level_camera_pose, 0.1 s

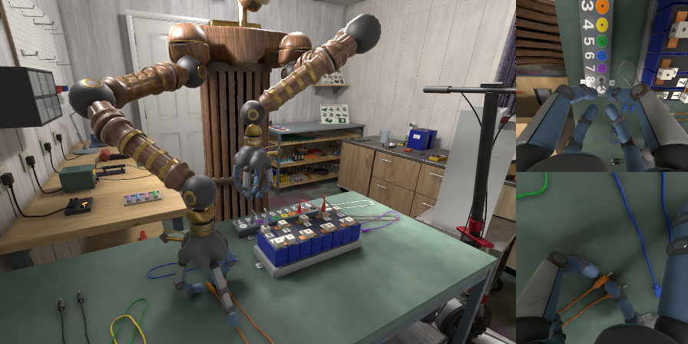R -135 523 545, 0 100 0, 82 0 58, 23, tips 0 -22 162, 146 0 157, 0 21 162, -146 0 158. L -18 369 826, -1 100 0, 95 1 -30, 29, tips 0 25 179, 24 0 178, 0 -24 178, -24 0 179. Base. Camera 529, 0 33 94, 100 -1 0
R466631386500600500582500558023t500500500i500500500m500500500r500500500 L496592457499600500595501470029t500500500i500500500m500500500r500500500 B500500500

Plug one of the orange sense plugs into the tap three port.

R464632385499600500580500561024m500502501r500500499 L499584450490600503598510480030
